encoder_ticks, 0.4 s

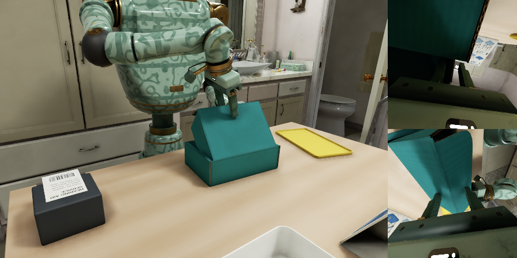R joints 71 18 -72 84 114 -99 7, 468 2 182, -14 35 -93, -98 6 17, 58. L joints -7 6 -26 104 -62 -26 76, 480 117 111, 99 -9 -11, 9 100 1, 30. Torso joints 388. Base. Camera 1047 -460 372, -81 49 -33, 51 86 0
2855,2249,1227,3001,3340,919,2124,58,1973,2117,1756,3235,1343,1750,2911,30,388,0,0,2048

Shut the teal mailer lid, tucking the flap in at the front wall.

2851,2251,1227,3004,3337,922,2126,57,1907,2132,1757,3296,1317,1755,2913,30,388,0,0,2048
